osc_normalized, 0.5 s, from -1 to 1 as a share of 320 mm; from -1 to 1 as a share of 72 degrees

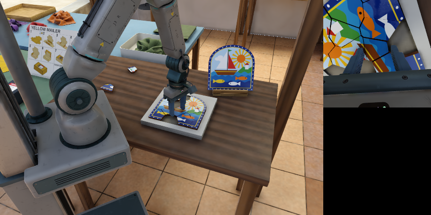R 433 71 41, 0 -1 -100, -95 -30 1, 52. Base. Camera 65 -648 690, 30 73 -62, 91 -41 -3

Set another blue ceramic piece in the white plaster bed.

[-0.007, 0.077, 0.072, -0.001, 0.001, 0.077, -0.26, 0.000, 0.000, 0.000]
